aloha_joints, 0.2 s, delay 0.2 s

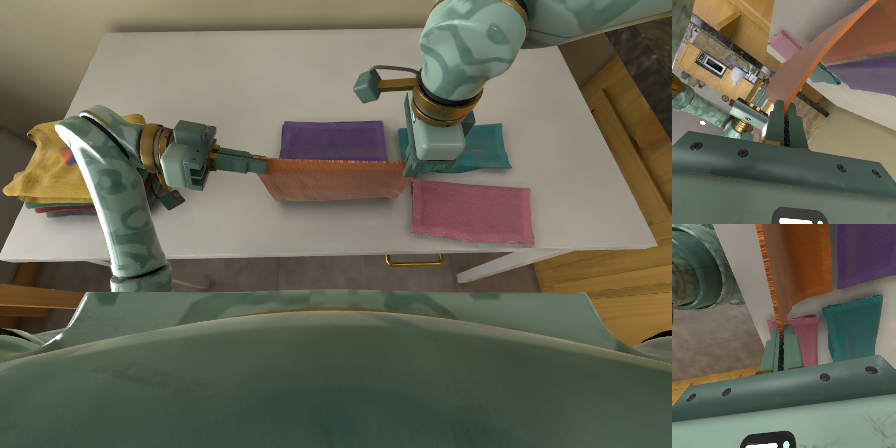R joints 119 34 -111 127 -108 87 -26, 374 -118 952, 0 -1 -100, 100 1 0, 3. L joints 14 10 10 122 136 -129 -165, 381 124 949, 1 -96 -29, 92 13 -38, 3. Torso joints 283. Base. Head 0 69. Camera 144 0 1292, 36 0 -93, 0 -100 0
[0.241, 0.171, 0.177, 2.124, 2.366, -2.244, -2.886, 0.03, 2.072, 0.589, -1.933, 2.221, -1.892, 1.522, -0.458, 0.03, 0.283, 0.000, 0.000, 0.000, 0.002, 1.200]

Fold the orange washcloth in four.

[0.023, 0.089, 0.241, 2.190, 2.369, -2.339, -2.985, 0.00, 1.979, 0.558, -2.016, 2.383, -2.064, 1.438, -0.195, 0.00, 0.283, 0.000, 0.000, 0.000, 0.001, 1.200]
